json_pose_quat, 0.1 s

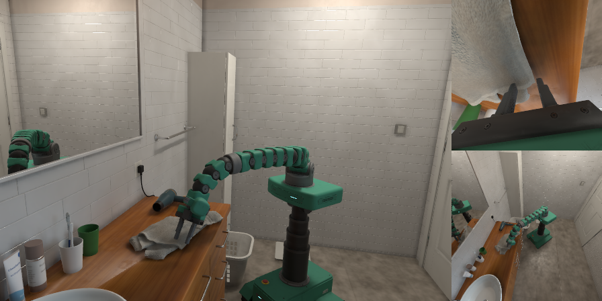R 881 176 220, 46 14 -87, -53 84 -15, 40. Camera 1345 1153 799, -55 -81 -20, -83 55 3
{"arm": {"position": [0.881, 0.176, 0.220], "rotation": [0.251, -0.286, 0.925, -0.001], "gripper": 0.040}}

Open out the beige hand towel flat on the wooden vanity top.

{"arm": {"position": [0.883, 0.177, 0.214]}}
